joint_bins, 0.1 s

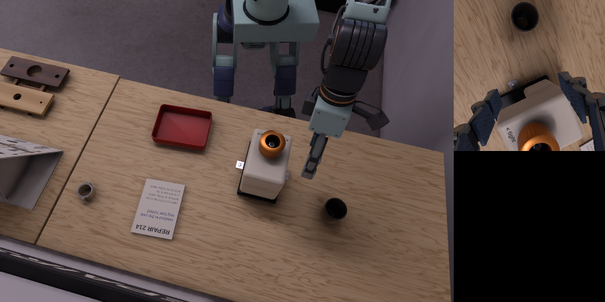R joints -45 33 -58 93 34 59 94, 586 40 203, 22 0 -98, 89 -41 20, 80. Torso joints 278. Base. Camera 854 -179 820, -42 4 -91, 4 100 3

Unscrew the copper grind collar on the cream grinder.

127 131 120 125 130 138 158 149 128 128 128 128
